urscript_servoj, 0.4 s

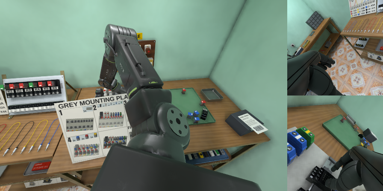R joints -55 132 -12 85 -58 63 -24, 324 -570 866, 0 0 -100, -93 -38 0, 10, tips 12 22 105, 13 55 108, 6 36 59, -9 35 51, -18 34 47. L joints 141 61 -122 114 88 -69 52, 507 257 1161, 0 0 -100, -100 0 0, 81, tips 13 10 103, 18 -89 104, 3 -90 105, -11 -90 102, -24 -88 86. Torso joints 727. Base. Head -75 43. Camera 76 -81 1402, 19 -71 -68, -97 -26 0
servoj([-0.9539, 2.2971, -0.2013, 1.4884, -1.0065, 1.0997, -0.4179]) # right
rq_move(222) # right
set_thumb([0.012, 0.022, 0.105]) # right
set_index([0.013, 0.055, 0.108]) # right
set_middle([0.006, 0.036, 0.059]) # right
set_ring([-0.009, 0.035, 0.051]) # right
set_little([-0.018, 0.034, 0.047]) # right
servoj([2.4546, 1.0583, -2.1370, 1.9908, 1.5315, -1.1973, 0.9069]) # left
rq_move(0) # left
set_thumb([0.013, 0.010, 0.103]) # left
set_index([0.018, -0.089, 0.104]) # left
set_middle([0.003, -0.090, 0.105]) # left
set_ring([-0.011, -0.090, 0.102]) # left
set_little([-0.024, -0.088, 0.086]) # left
set_torso([0.727])
set_base([0.000, 0.000, 0.0000])
set_head([-1.3089, 0.7509])

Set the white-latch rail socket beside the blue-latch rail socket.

servoj([-0.6680, 2.2434, -0.5145, 1.7159, -1.0649, 1.0086, -0.3467]) # right
rq_move(166) # right
set_thumb([0.013, 0.012, 0.104]) # right
set_index([0.012, 0.068, 0.105]) # right
set_middle([0.005, 0.036, 0.062]) # right
set_ring([-0.009, 0.034, 0.055]) # right
set_little([-0.018, 0.033, 0.049]) # right
set_base([0.000, 0.000, -0.0002])
